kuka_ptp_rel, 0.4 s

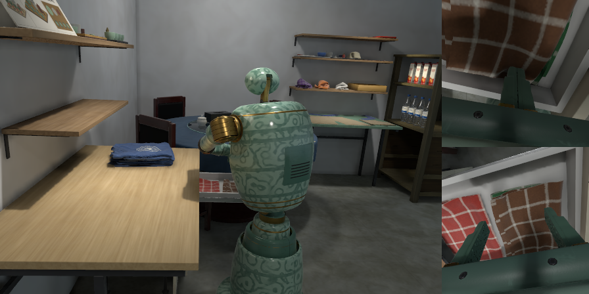R joints 85 42 -85 99 105 -98 -58, 525 -198 774, 3 4 -100, -57 -82 -5, 80. L joints 77 -13 -109 85 92 -97 102, 325 -121 671, 5 6 -100, -56 -83 -8, 0. Torso joints 220. Base. Camera -1005 1105 1397, 77 -59 -26, -60 -80 5

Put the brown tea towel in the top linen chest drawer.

L: PTP_REL {A1 3.70, A2 1.63, A3 2.70, A4 3.52, A5 4.07, A6 -1.76, A7 0.67}
L: GRIP(12.2)
